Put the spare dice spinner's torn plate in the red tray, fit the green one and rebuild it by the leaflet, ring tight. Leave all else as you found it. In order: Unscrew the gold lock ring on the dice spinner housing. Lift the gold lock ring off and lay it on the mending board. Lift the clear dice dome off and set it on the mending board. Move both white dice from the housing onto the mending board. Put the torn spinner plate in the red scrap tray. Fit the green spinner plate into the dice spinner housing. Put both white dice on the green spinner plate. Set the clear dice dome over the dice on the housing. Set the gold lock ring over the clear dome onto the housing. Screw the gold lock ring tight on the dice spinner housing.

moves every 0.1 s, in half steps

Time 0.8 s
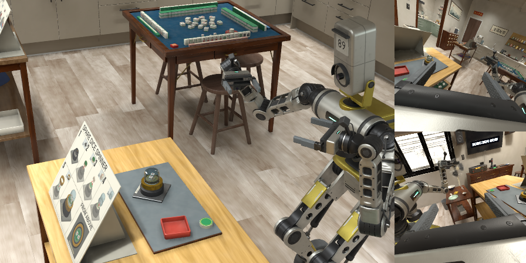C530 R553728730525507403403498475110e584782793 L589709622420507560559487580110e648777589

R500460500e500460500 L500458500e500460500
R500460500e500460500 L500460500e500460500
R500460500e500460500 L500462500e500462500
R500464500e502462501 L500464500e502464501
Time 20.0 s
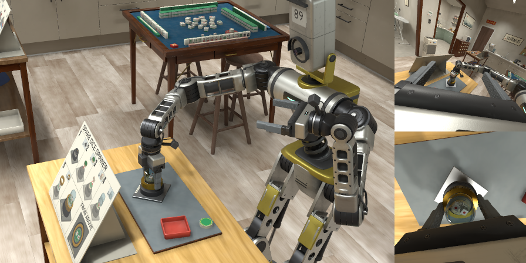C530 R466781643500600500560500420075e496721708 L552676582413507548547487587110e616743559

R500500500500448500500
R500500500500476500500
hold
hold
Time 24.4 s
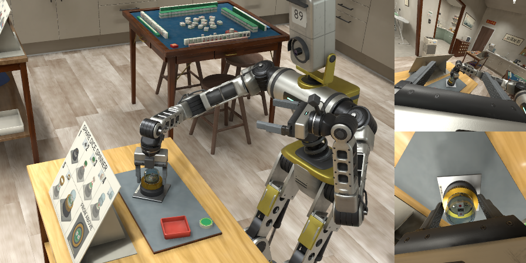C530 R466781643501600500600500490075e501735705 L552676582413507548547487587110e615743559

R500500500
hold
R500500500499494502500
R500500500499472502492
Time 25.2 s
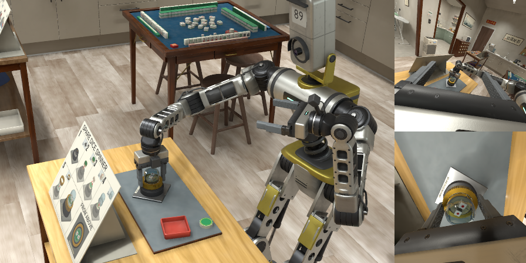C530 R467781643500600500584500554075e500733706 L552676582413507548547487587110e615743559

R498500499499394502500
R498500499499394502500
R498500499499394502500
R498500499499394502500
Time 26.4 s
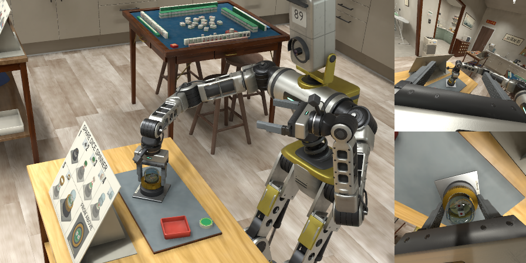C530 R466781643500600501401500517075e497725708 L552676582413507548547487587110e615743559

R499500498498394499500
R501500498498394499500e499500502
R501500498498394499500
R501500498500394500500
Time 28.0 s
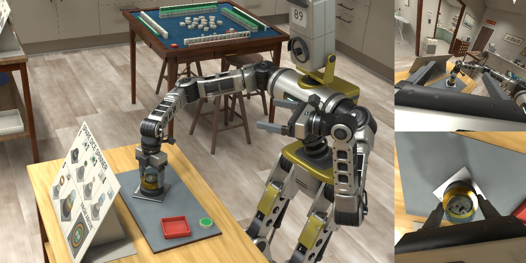C530 R466780643500600500578500437075e496720708 L552676582413507548547487587110e615743559

hold
R500500500500500500510
hold
hold
hold
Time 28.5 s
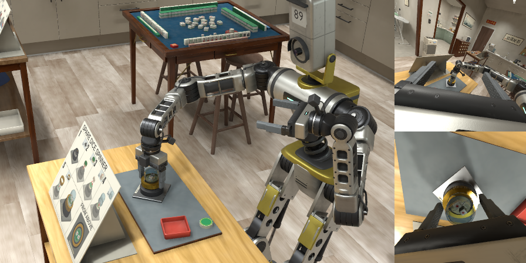C530 R466780643500600500578500437085e496720708 L552676582413507548547487587110e615743559

R500500500500506500500
R500500500500528500500
R500500500500554500500
R500500500500578500500
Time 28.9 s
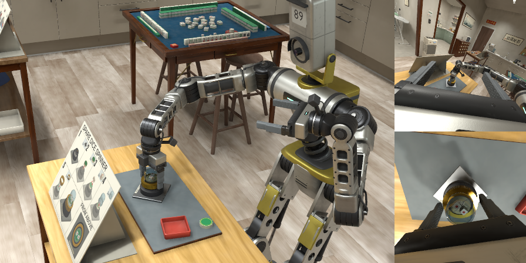C530 R466780643500600500563500422085e496721708 L552676582413507548547487587110e615743559

R500500500500596500500
R500500500500604500500
R500500500500606500500
R500500500500606500500
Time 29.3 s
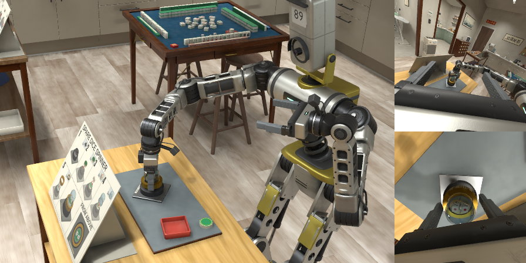C530 R466780643500600500492500400085e496722708 L552676582413507548547487587110e615743559

R500500500500606500500
R500502500500606500500
R500502500500606500500
R500500500500606500500
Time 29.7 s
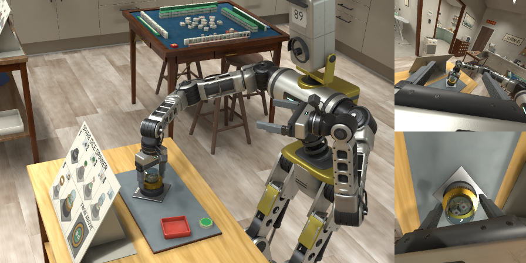C530 R466781643500600500423500437085e497724708 L552676582413507548547487587110e615743559

R500498500500606500500
R500500500500606500500
R500502500500606500500
R500500500500604500500
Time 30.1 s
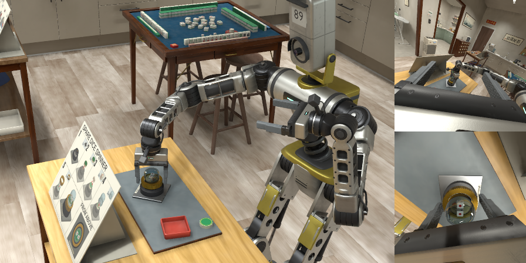C530 R466781643500600501401500512085e497725708 L552676582413507548547487587110e615743559

R500498500500604500500e505516497
R500500500500606500500
R500502500500606500500
R500500500500606500500
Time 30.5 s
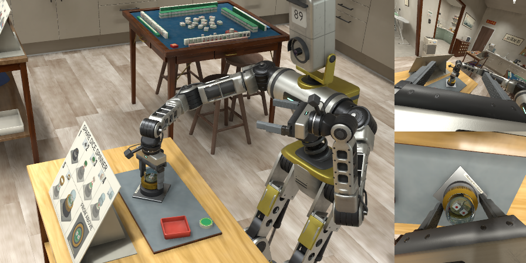C530 R466780643500600500439500579085e498728707 L552676582413507548547487587110e615743559

R500500500500606500500
R500500500500606500500
R500500500500606500500
R500500500500604500500
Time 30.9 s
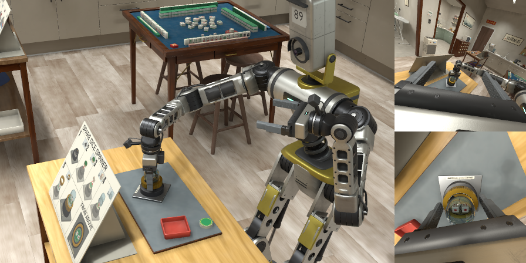C530 R466780643500600500515500599085e499730707 L552676582413507548547487587110e615743559

R500500500500604500500
R500500500500606500500
R500500500500606500500
R500500500501606498500
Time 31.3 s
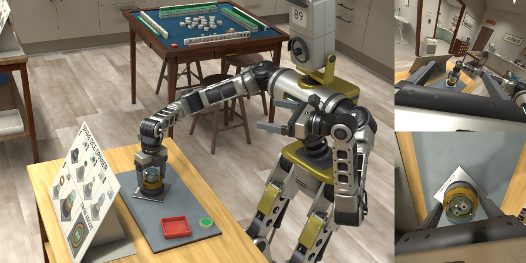C530 R466780643500600500581500558085e500733706 L552676582413507548547487587110e615743559

R500500500500604500500
R502502501500588500500
R500500500500566500500
R500500500500538500500
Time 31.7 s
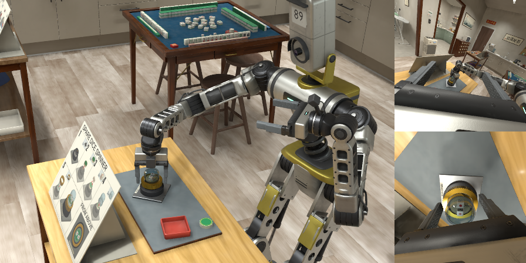C530 R466780643500600500600500497085e501735706 L552676582413507548547487587110e615743559

hold
R500500500
hold
R500500500500500500482
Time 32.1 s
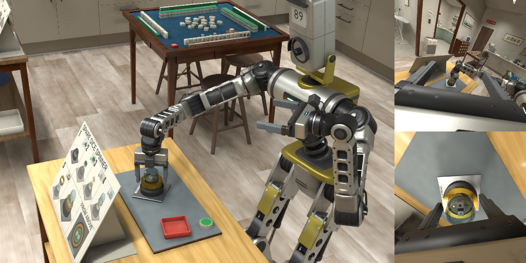C530 R466780643500600500600500491085e501735706 L552676582413507548547487587110e615743559

hold
hold
hold
R500500500500496500500
R500500500500472500500
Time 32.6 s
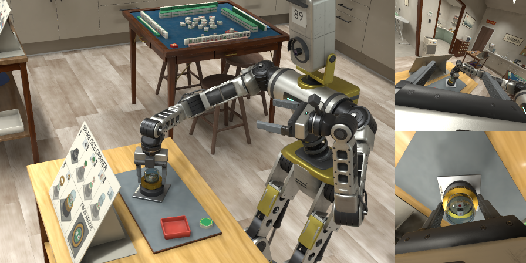C530 R466780643500600500600500492075e501735706 L552676582413507548547487587110e615743559

R500500500500446500500
R500500500500422500500
R500500500500404500500
R500500500500396500500
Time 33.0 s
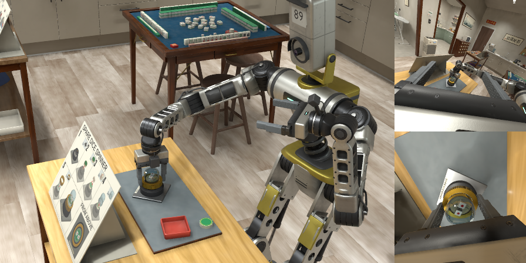C530 R466780643500600500589500545075e500733706 L552676582413507548547487587110e615743559

R500500500500394500500
R500500500500394500500
R500500500500396500500
R500500500500396500500
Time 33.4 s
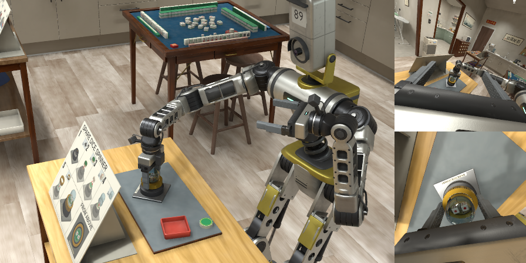C530 R466780643500600500530500595075e499730707 L552676582413507548547487587110e615743559

R500500500500394500500
R500500500500394500500
R500500500499394502500
R500500500499396502500
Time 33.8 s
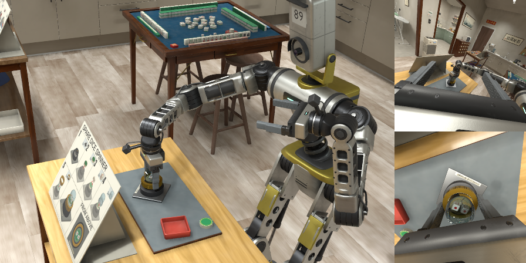C530 R466780643500600500453500588075e498727708 L552676582413507548547487587110e615743559

R500500500500396500500
R500500500500394500500
R500500500500394500500
R500500500500394500500
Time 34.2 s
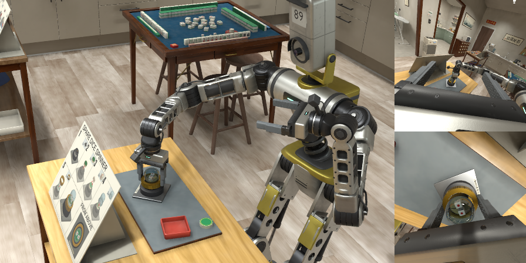C530 R466780643500600500404500528075e497725708 L552676582413507548547487587110e615743559

R500500500500394500500
R500500500500396500500
R500500500500396500500
R500500500500394500500
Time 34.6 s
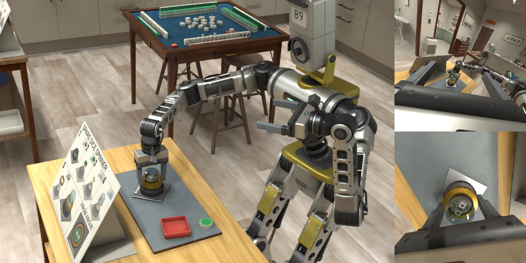C530 R466780643500600500413500451075e497723708 L552676582413507548547487587110e615743559

R500500500500396500500
R500500500500412500500
R500500500500434500500
R500500500500462500500
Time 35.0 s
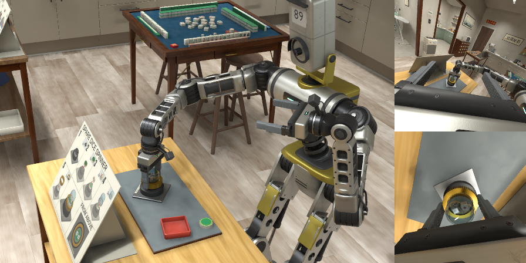C530 R466780643500600501461501408075e496722708 L552676582413507548547487587110e615743559

hold
hold
hold
R498498499
R498496499
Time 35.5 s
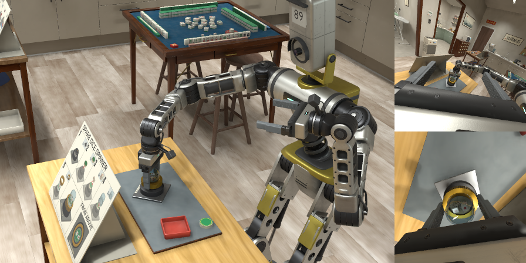C530 R466780643500600501466501406075e496722708 L552676582413507548547487587110e615743559

R501496498
hold
hold
R500486500
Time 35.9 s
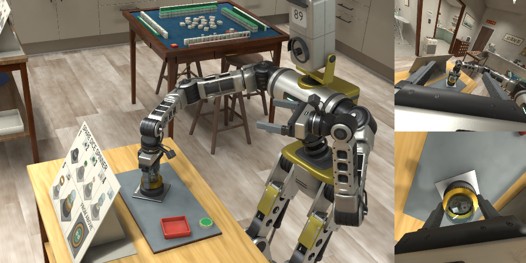C530 R466780643500600501466501406075e496722708 L552676582413507548547487587110e615743559

R500470500
R500448500
R500434500
R505426497500504500500
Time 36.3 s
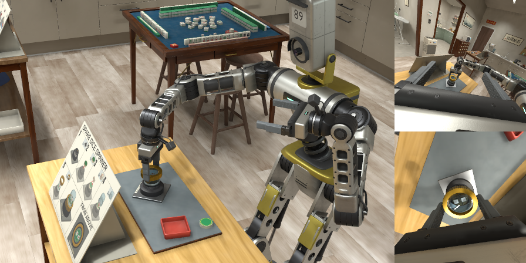C530 R466769643500600500466500406075e495717708 L552676582413507548547487587110e615743559

R511428491500510500500
R522448481500520500500e499488487
R534472470500530500500
R537498465500536500500
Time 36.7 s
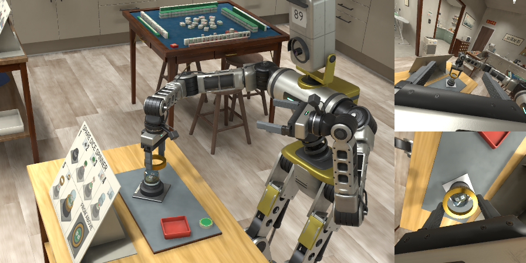C530 R471758639500600500453500412075e495714706 L552676582413507548547487587110e615743559

R537514465500536500500
R537526465501536498500
R539532465500538500500
R539532465500538500500
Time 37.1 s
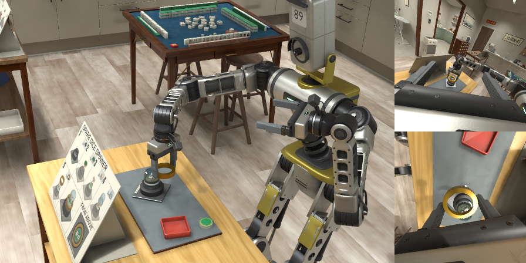C530 R479763631500600501430500429075e496717700 L552677582413507548547486587110e615743559

R539532465500536500500
R537534465498536499500
R537540465498536499500
R537552467500536500500
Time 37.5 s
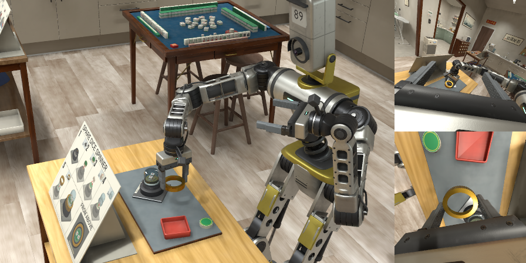C530 R488771624500600500413500451075e498722694 L552676582413507548547487587110e615743559

R534564470500532500500
R520572481500520500500
R508572494
R502554499
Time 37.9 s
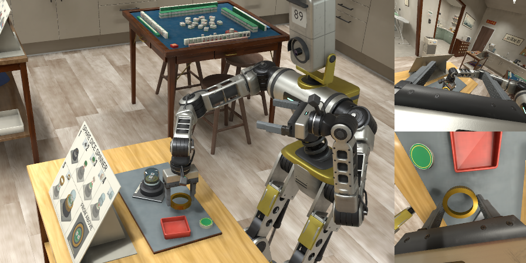C530 R492786619500600501406500465075e502729690 L552676582413507548547487587110e615743559

R500534500
R498516499
hold
hold
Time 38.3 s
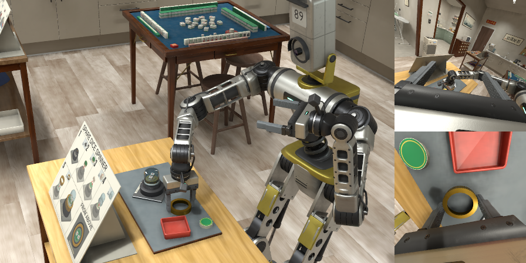C530 R492790619500600500406500465075e502731690 L552676582413507548547487587110e615743559

hold
R500500500
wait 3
R500500500500500500510
hold
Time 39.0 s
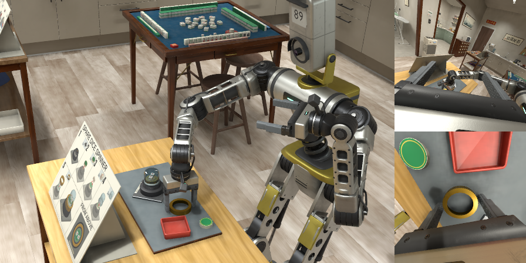C530 R492790619500600500406500465085e502731690 L552676582413507548547487587110e615743559

hold
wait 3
R500488500
R498470501500502500500
R492444506498512501500
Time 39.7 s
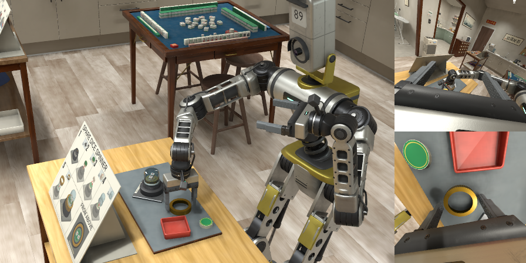C530 R492787619500600500406500466085e502729691 L552676582413507548547487587110e615743559

R486428513495520503500
R480432517493528502500
R477444521491534502500
R475458522491536504500
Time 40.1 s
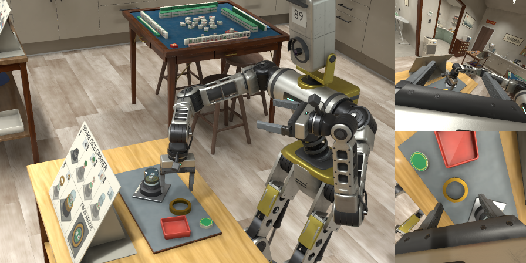C530 R488773623498600495401497485085e499724697 L552676582413507548547487587110e615743559

R475466522491536504500
R476472520491536504500
R476476520491536504500
R475480522491536502500
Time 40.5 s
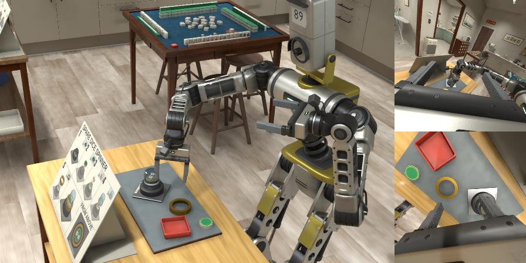C530 R483766627492599489401494513085e497723704 L552676582413507548547487587110e615743559

R474482524491536502500
R473480521491536504500
R475480522491536504500
R475480522491536504500
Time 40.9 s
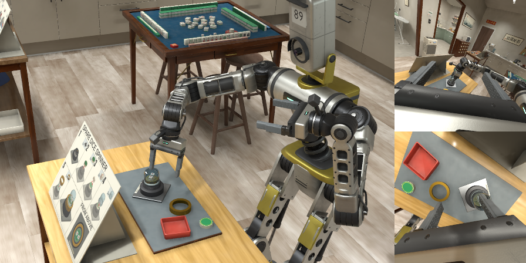C530 R477762632487598485409494541085e496722710 L552676582413507548547487587110e615743559

R475480522489534503500
R473482521491534504500
R472484523491536504500
R474488524491536504500
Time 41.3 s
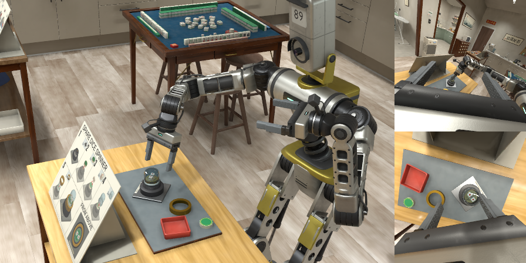C530 R472758637479596482423496564085e496722716 L552676582413507548547487587110e615743559

R474496524491536504500
R476516520491534502500
R480534519493530502500
R488538513495518503500
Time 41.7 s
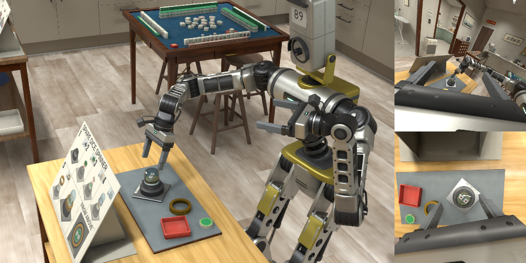C530 R466760642473594482442499582085e497723721 L552676582413507548547487587110e615743559

R494532505
R498518499
hold
hold
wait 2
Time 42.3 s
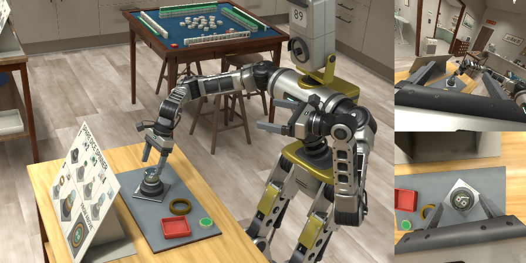C530 R466765643472594481444499583085e498725722 L552676582413507548547487587110e615743559

R500508500500500500489
R502520501
R502536501
R500544500499502498500
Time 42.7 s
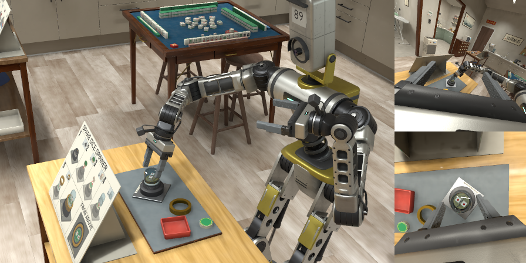C530 R466770643472594481444500583074e499727722 L552676582413507548547487587110e615743559

R500538500
R500526500500500500500
R500512500
hold
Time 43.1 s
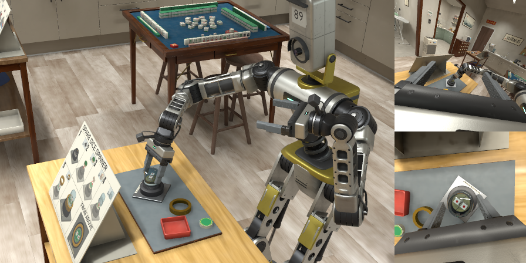C530 R466775643472594481445500583074e499729722 L552676582413507548547487587110e615743559

hold
hold
R500500500500500500475
hold
hold
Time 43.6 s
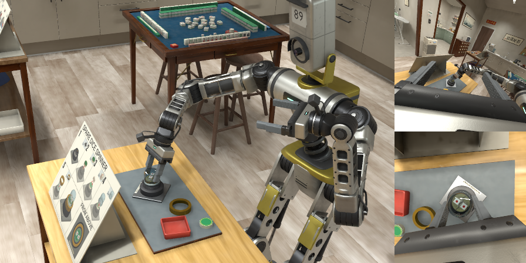C530 R466775643472594481445500583053e499729722 L552676582413507548547487587110e615743559

hold
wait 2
R500486500
R500470500
R499450496
